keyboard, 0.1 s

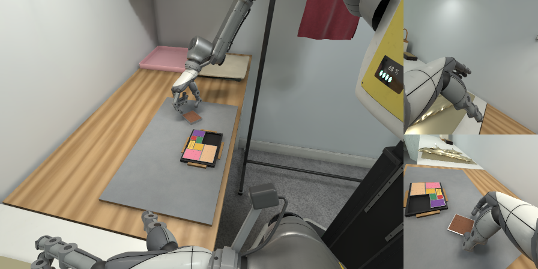R -54 508 731, 19 94 -28, -83 0 -56, 33, tips 14 17 124, 16 85 126, 7 47 80, -11 44 71. L -125 278 136, -66 39 64, 75 34 57, 104, tips 9 10 133, 25 -112 135, 7 -113 135, -11 -113 131. Base. Camera 555, -1 66 75, 100 1 0

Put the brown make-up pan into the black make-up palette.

R> d3 f4 s5 i1
